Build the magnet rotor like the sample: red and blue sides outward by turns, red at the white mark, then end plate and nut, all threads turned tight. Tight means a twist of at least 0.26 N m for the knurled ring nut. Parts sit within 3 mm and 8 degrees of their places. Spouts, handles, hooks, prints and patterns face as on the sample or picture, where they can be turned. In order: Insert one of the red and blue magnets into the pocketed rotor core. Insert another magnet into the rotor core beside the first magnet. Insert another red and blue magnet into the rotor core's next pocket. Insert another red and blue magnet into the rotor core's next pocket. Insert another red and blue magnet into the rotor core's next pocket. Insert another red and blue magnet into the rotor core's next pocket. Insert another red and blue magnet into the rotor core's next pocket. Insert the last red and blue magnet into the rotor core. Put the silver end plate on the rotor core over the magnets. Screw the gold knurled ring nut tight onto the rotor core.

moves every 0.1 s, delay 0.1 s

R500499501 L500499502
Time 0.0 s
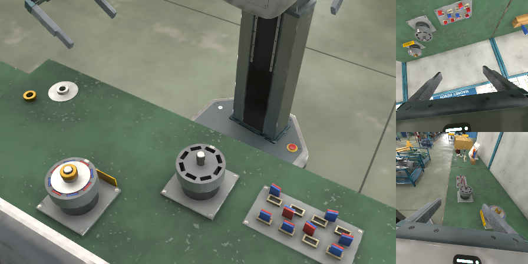C549 R440656464570551450439505421128e399675563 L581619421455547424583490445128e689617490

B502503506
B507509520
B512515534
B513517537
B509513526
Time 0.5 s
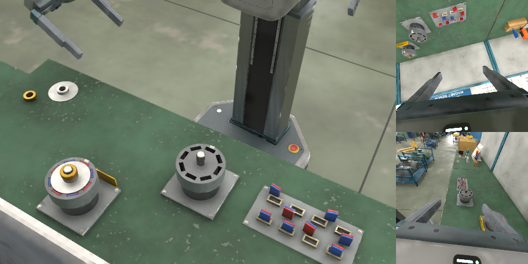C549 R448656452573551454444505417128e401675551 L592618419461547421587489451128e694617493

hold
R498497508
hold
L498498503
hold
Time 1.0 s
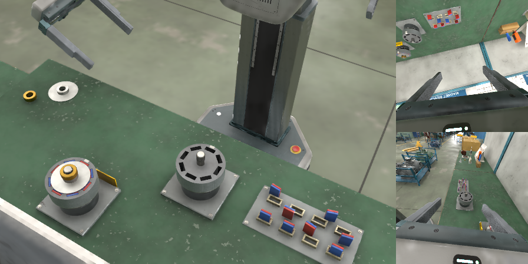C549 R452655447574551456447505416128e403675541 L598618418463547419588489454128e699617496

hold
hold
hold
hold
hold
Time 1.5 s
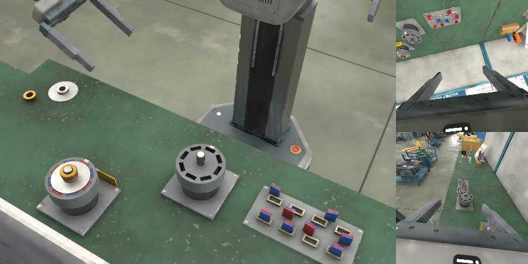C549 R453656445574551457447505415128e403675540 L598619417463547420588490454128e699617496

hold
hold
hold
hold
L500500501500500501500
L501503498502498503500
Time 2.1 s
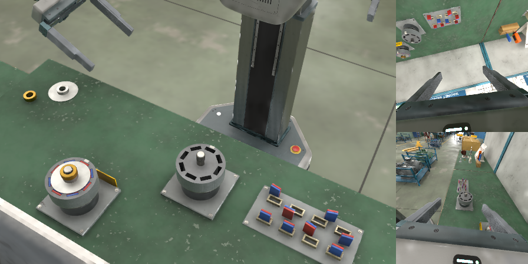C549 R453656445574551457447505415128e403675540 L598619417463547420588490454128e699617496

L501508494505496506500e500507488
L502514489509494510500e498512480
L502521484513492514500e497518473
L501528479516489517500e496522467
L499535476520486519500e494525460
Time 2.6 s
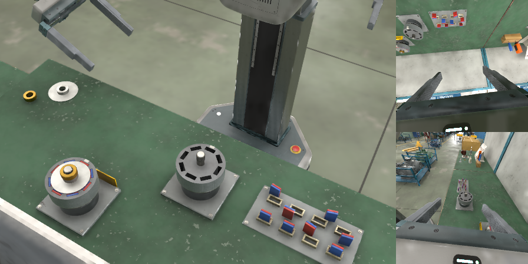C549 R453656446574551457447505415128e403675540 L599624413463551422591505460128e698621491

L496542474523484521500e489528454
L491548472525482522500e486532449
L486554472527480521500e482535444
L480558474529478520500e477535440
L475561476529477518500e470533437
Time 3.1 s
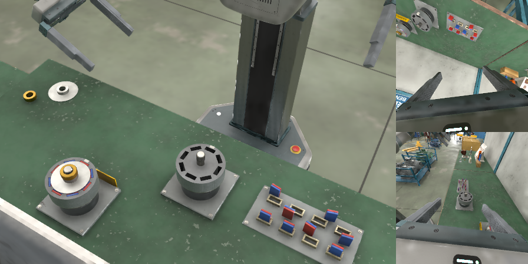C549 R453656445574551457447505415128e403675540 L596642401463564433590542489128e695632474

L470563479529475515500
L467563483528475512500
Re500500500 L464561487527474509500e456524440
L464558491524474506500e453522443
L464553494521475503500e451517447
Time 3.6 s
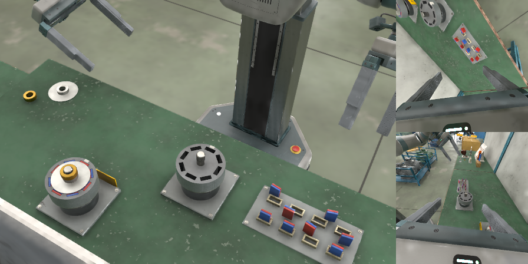C549 R453656445574551457447505416128e403675540 L583668393468581451576553538128e682644451

L466548497518476500500e451513452
Re501501499 L469542499515477498500e453509458
L473536501512479497500e456505464
L477530502509482496500e461504470
L481524502506485496500e464502475
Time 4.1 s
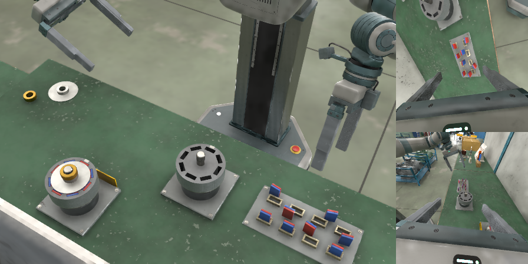C549 R453656445574551457447505416128e403675541 L571686391483591463558539571128e664649433

L485518502504488496500e470501480
L489512502502491497500
L493507502501494498500
hold
hold
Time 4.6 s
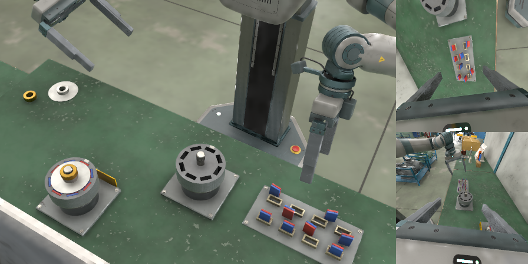C549 R453656445574551457447505415128e403675541 L565693392492594466549533581128e653649426

hold
hold
hold
hold
L500498502
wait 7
L507499493502499500460
L514501484505498500460
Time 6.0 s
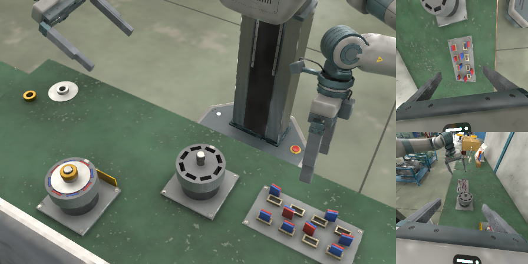C549 R453656445574551457447505415128e403675541 L565693392492594466548533581128e652649425

L523512472510496499460
L530524464514494499460
L534535459516493498460
L536541457517492498460
L535545459517492497500
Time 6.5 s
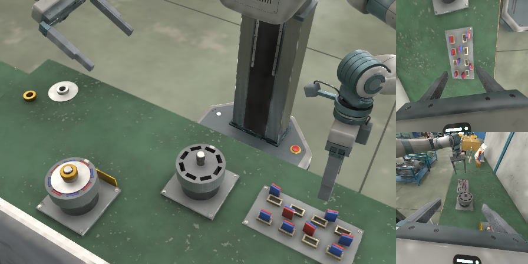C549 R453656446574551457447505416128e403675541 L574699381495598479544521587088e654651426

L532545463516492497460
L524540473511494497500
L515532484507496498500e488508494
L507520493
L503510498
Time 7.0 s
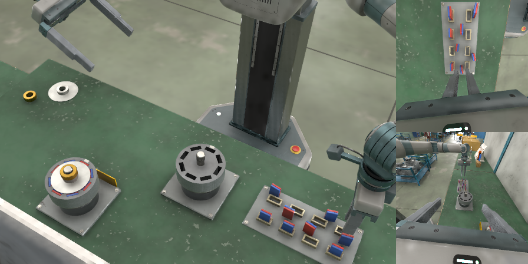C549 R453656445574551457447505416128e403675541 L585716367499600500536500593021e649656424

L501504500
hold
hold
hold
hold
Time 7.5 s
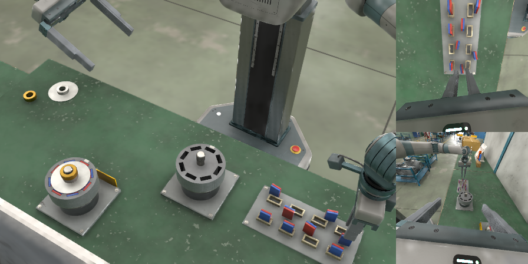C549 R453656445574551457447505415128e403675540 L586719366500600501535500594021e649656424

L499507501
L500516501499501500500
L500522501
L500522501
L500515501500501500500
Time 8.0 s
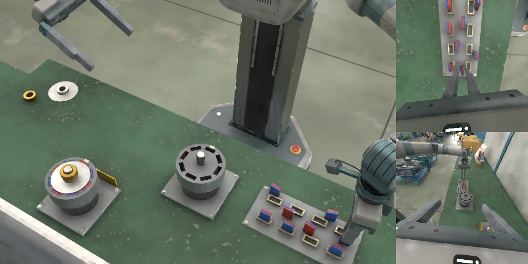C549 R453656445574551457447505415128e403675540 L586724366500600500536500593021e649658424

hold
L500502502
L500500502500500500479
hold
hold
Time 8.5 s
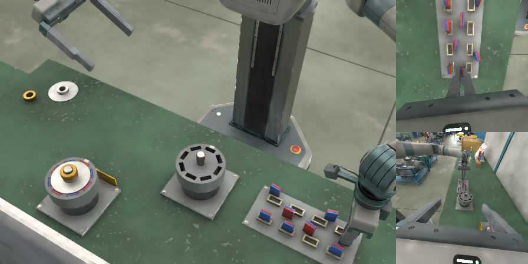C549 R453656445574551457447505415128e403675540 L586728366500600500536500593009e649659424

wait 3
L500486501
L498473503
L488457509
L475450517500501500500
L461453526500503500500
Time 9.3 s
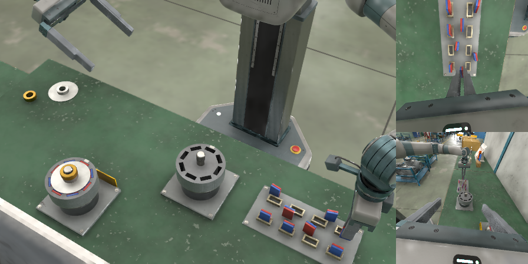C549 R453656445574551457447505415128e403675540 L584719367500600500536500593009e649657424

L450461533e474489486
L444472538500504500500
L440478540
L439483542500504500500
L438484542
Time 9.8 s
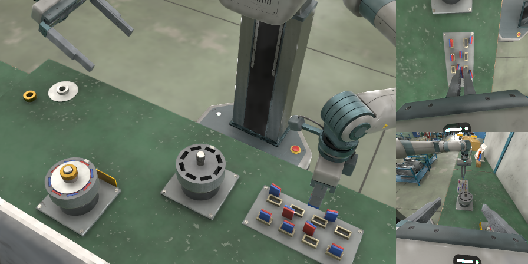C549 R453656445574551457447506415128e403675540 L564706380500600499540501592009e641654419

L438485542501504500500
L438486542501504500500e451495485
L438486542500504500500e448488486
Re501501499 L438486542500503500500e448482488
L439487542500503500500e446485490
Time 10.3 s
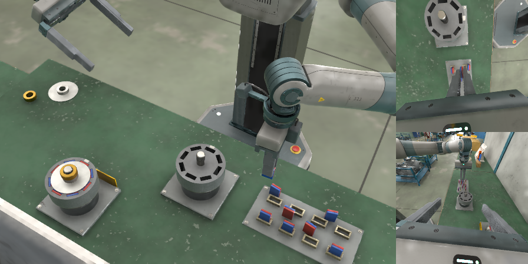C549 R453656445574551457447506415128e403675540 L542701395500600500544500590009e623652413

L439488542500503501500e442489492
L439491542500504501500e440493494
Re501502498 L441495540e442491497
Re501501498 L453500532e454488499
L469506522e470492500
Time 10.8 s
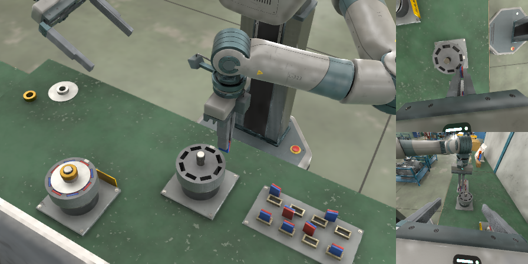C549 R453656446574551457447506415128e403675540 L515698413500600499549500587009e600647410

L484507512e484496501
L495506506
L499504502
hold
hold
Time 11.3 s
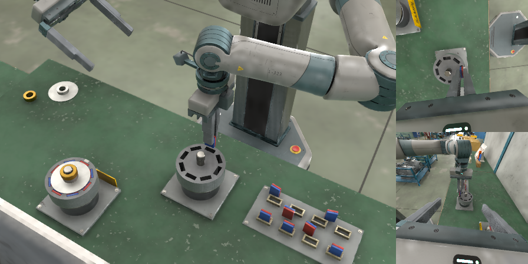C549 R453656446574551457447505415128e403676540 L509700417500600500549500587009e593645410

L501500501500501500500
hold
hold
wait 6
L501500500
L501502500
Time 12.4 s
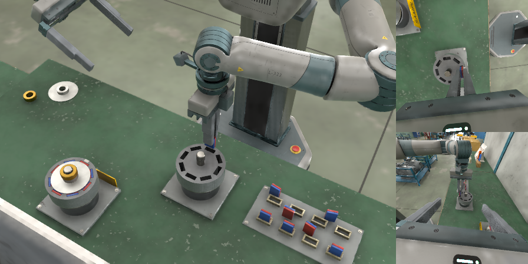C549 R453656446574551457447505415128e403675540 L509700417500600500550500587009e593645410

L502504499
L501506499
L501507499
L501507500
L501507501
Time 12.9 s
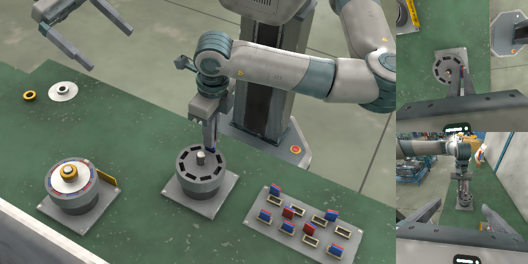C549 R453656446574551457447505415128e403675540 L509703416500600500550500587009e593646410

L501507501
L501507501
L501507501
L501507500
L501507500
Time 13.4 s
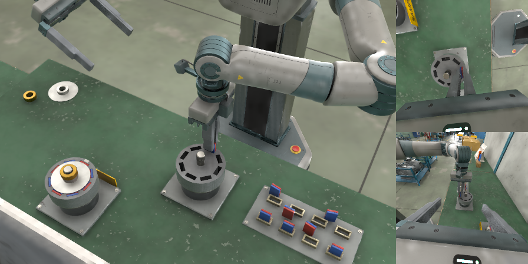C549 R453656446574551457447505415128e403675540 L509706416500600500550500587009e594648410

L501508500
L501509500
L501508501
hold
hold
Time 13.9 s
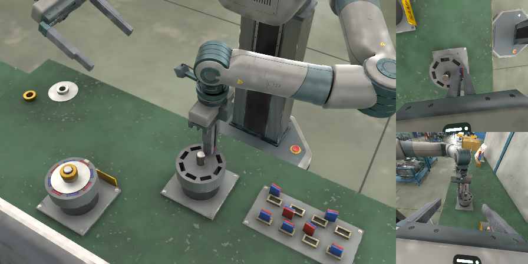C549 R453656446574551457447505415128e403675540 L509708416500600500550500587009e594649410

hold
hold
L501501500500500500510
L501500500500500500506
hold
L501499501
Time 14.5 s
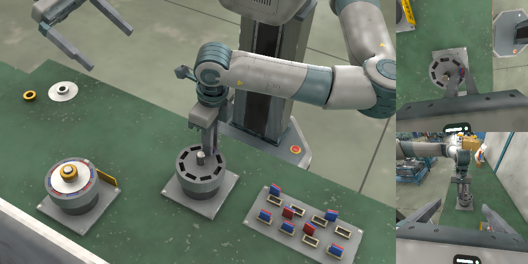C549 R453656446574551457447505415128e403675540 L509709416500600500550500587015e594650410

L501498501
L501494501
L501489501
L501487501
L501488501
L501492501
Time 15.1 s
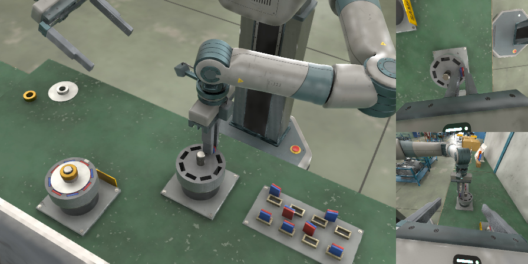C549 R453656446574551457447505415128e403675540 L509707416500600500550500587015e594649410

L500495501
hold
L500498501500500500485
hold
hold
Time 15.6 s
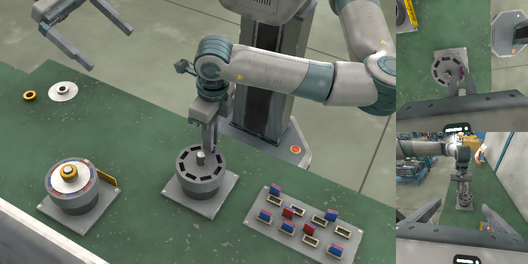C549 R453656446574551457447505415128e403675540 L509705416500600500550500587015e593648410

hold
L501500501
L501504501
L501509501
L501512501
L501514501
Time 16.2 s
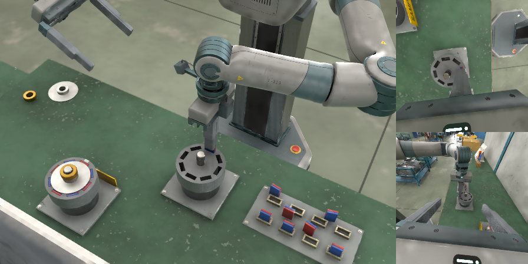C549 R453656446574551457447505415128e403675540 L509706416500600500550500587000e593648410

L501514500
L501511500
L501507500
hold
hold
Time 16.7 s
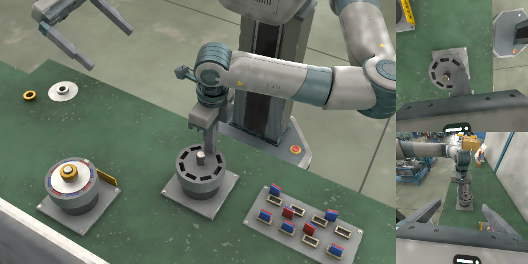C549 R453656446574551457447505415128e403675540 L509709416500600500550500587000e594650410

hold
L504497498
L510489494500500500521
L524484484500501500500
L537482475500502500500e535488500
L548486468500503500500e544492503
L553491463500504500500e548494503
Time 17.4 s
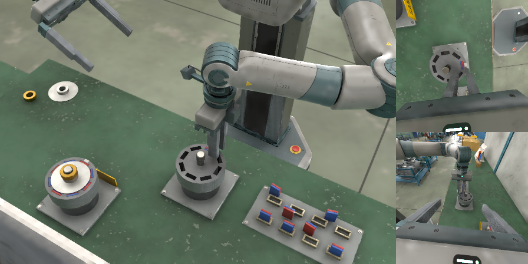C549 R453656445574551457447506415128e403675540 L514706412500600500550500586021e599648410

L555495461500504500500
L555497460500504500500
L555498461500504500500
L555498461499505500500
L555500461499505500500
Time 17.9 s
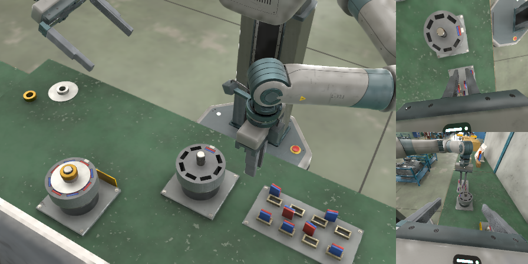C549 R453656446574551457447505415128e403675540 L536704396500600501555500584021e619647412

L555502461499505500500
L554508462500504499500e532501510
L552514463500504499500
L545526468500504499500
L536536475499504500500
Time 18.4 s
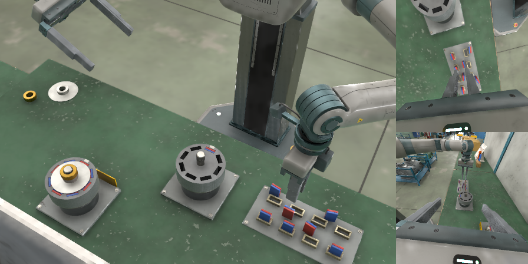C549 R453656446574551457447505415128e403675540 L557706380500600501560500580021e634648416

L523537484
L513531492
L505519498
hold
hold
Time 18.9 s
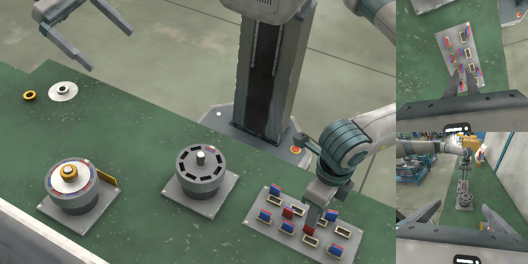C549 R453656445574551457447505415128e403675540 L567719373500600500563500578021e639653419

L500500501
hold
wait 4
L499498502
hold
hold
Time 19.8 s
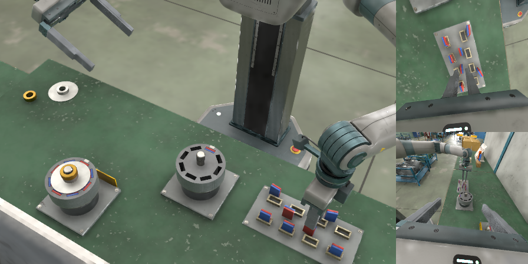C549 R453656445574551457447505415128e403675540 L567720373500600500563500578021e639653419

hold
L499507502
L499514502
L499520502
L499519501
L500513501
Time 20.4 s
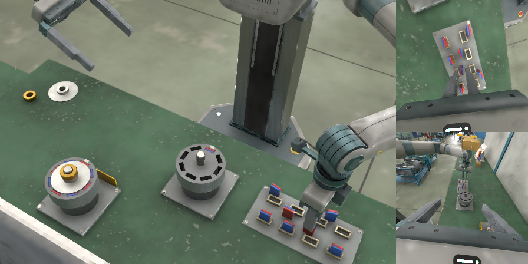C549 R453656445574551457447505415128e403675540 L566723374500600500563500578021e639655419

hold
hold
L500499501500500500479
hold
hold
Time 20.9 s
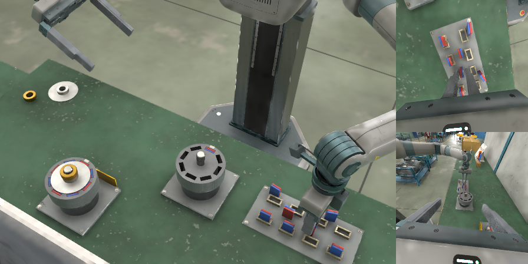C549 R453656445574551457447505415128e403675540 L566727373500600500563500578019e639656419

hold
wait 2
L500488502
L498476503500501500500
L488462509500505500500
L476456518500509500500e483483492
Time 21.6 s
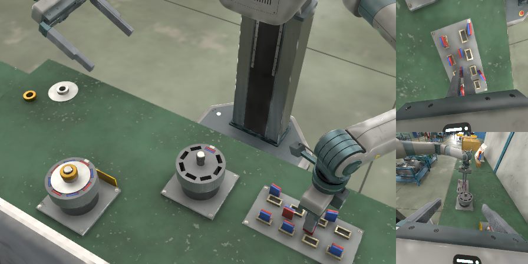C549 R453656445574551457447505415128e403675540 L566726373500600500563500578009e639655419

L462457527500514500500e474483489
L453463533500517499500e468486488
L449470536500519500500e463488487
L446474538500520500500
L445477539500520500500
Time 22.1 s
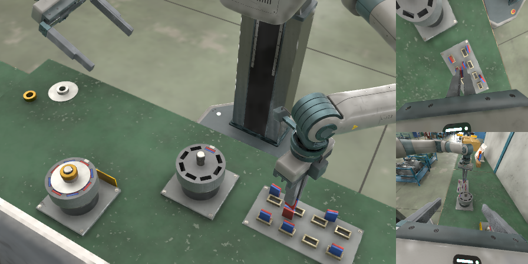C549 R453656445574551457447505415128e403675540 L552709383500600500576500565009e631649415

L444478540500520500500
L444480540500520500500
L444482540501519500500
L445485540501519500500e447493493
L447489538500517501500e449492496
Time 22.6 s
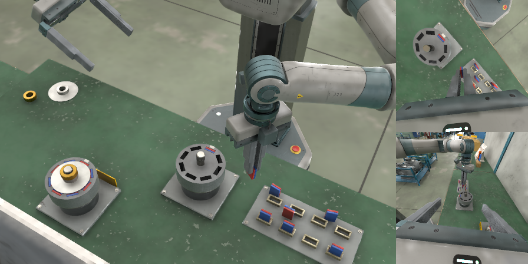C549 R453656446574551457447505415128e403675540 L530701398500600500591500542009e613646411

L458497530500513501500
L472504521
L486506511
L495505505
hold
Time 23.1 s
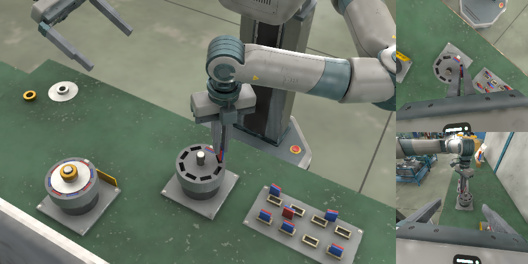C549 R453656446574551457447505415128e403675540 L514700409500600500597500526009e599645410

hold
hold
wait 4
L502499500
hold
hold
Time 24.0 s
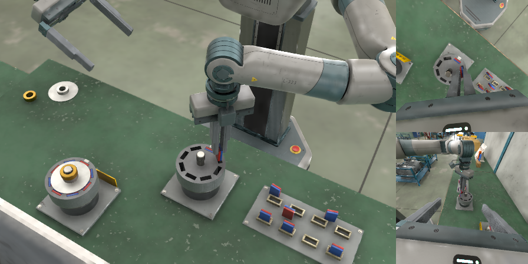C549 R453656446574551457447505415128e403675540 L514701410500600500597500526009e598645410

hold
hold
L501501501
L501503502
L501505502
L501506502
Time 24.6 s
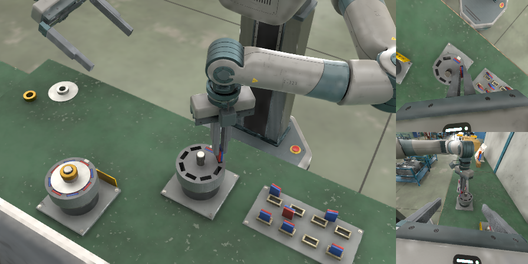C549 R453656446574551457447505415128e403675540 L514702409500600500597500526009e599645410

L501507501
L501507501
L501507501
L501506501
L501507501
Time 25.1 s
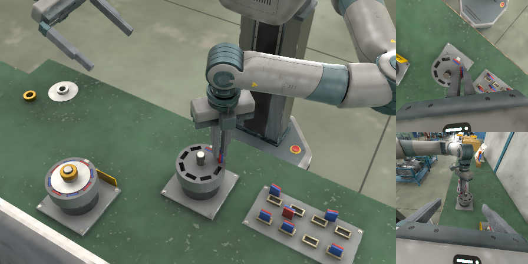C549 R453656446574551457447505415128e403675540 L514705410500600500597500526009e599647410

L501507501
L501508501
L501508501
L501507501
L501505501
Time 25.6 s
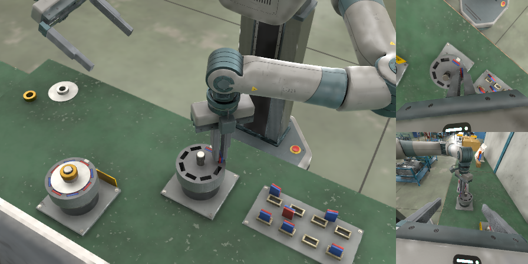C549 R453656446574551457447505415128e403675540 L514708410500600500597500526009e599649410

hold
hold
hold
L501500501500500500510
L501500501500500500506
hold
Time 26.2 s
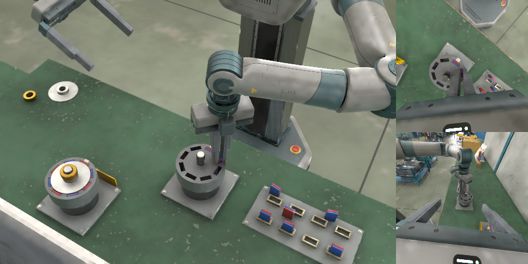C549 R453656446574551457447505415128e403675540 L514709410500600500597500526011e599650410

hold
hold
L500495501
L500490501
L500488501
L501488501
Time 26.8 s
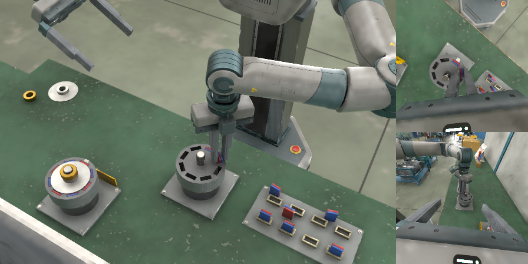C549 R453656446574551457447505415128e403675540 L514708410500600500597500526015e599649410

L501492501
hold
hold
L501499501500500500485
hold
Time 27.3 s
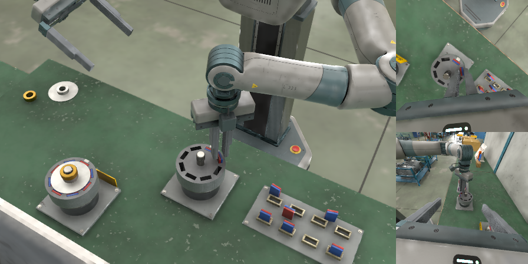C549 R453656446574551457447505415128e403675540 L514705410500600500597500526015e599648410

hold
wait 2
L500503501
L500508501
L500511501
L501512500
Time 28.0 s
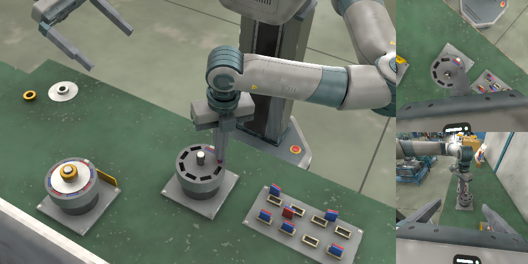C549 R453656446574551457447505415128e403675540 L514707410500600500597500526000e599648410

L501511501
L501508501
L501505501
hold
hold
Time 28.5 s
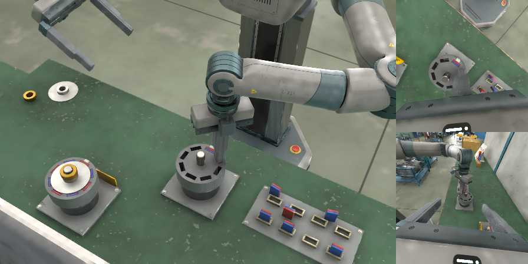C549 R453656446574551457447505415128e403675540 L514709410500600500597500526000e599650410

L502495500
L506486499500498500521
L517482496500492500500
L529482493500485500500
L539491491500480500500e534494502
L544500489500478500500
